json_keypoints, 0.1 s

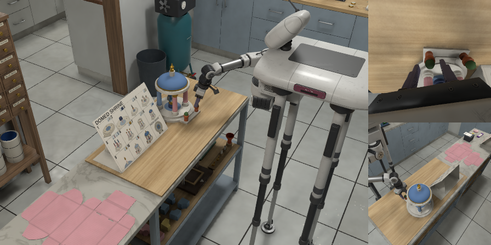R 650 -60 90, 25 7 -97, -26 96 0, 50. Base. Camera -306 1683 1477, 41 -68 -61, -86 -52 0
{"arm": {"points": [620.3, -68.7, 205.5, 659.4, -94.2, 89.5, 641.0, -26.7, 89.6]}, "base": [0.0, 0.0, 0.000]}

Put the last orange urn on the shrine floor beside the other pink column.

{"arm": {"points": [601.6, -80.0, 238.5, 645.9, -124.9, 122.5, 616.8, -18.7, 122.6]}, "base": [0.0, 0.1, 0.000]}
